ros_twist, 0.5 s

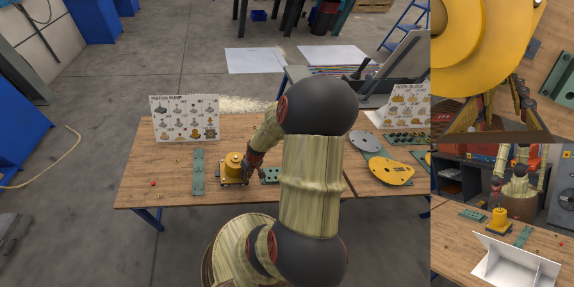R 352 -158 909, 1 1 -100, 6 -100 -1, 22. Base. Camera 44 159 1734, 56 -25 -79, -40 -92 0

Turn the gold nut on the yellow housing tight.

twist: {linear: {x: -0.001, y: -0.001, z: 0.000}, angular: {x: -0.05, y: -0.11, z: 1.48}}
gripper: {position: 0.025}
cmd_vel: {linear: {x: 0.000, y: 0.000}, angular: {z: 0.000}}
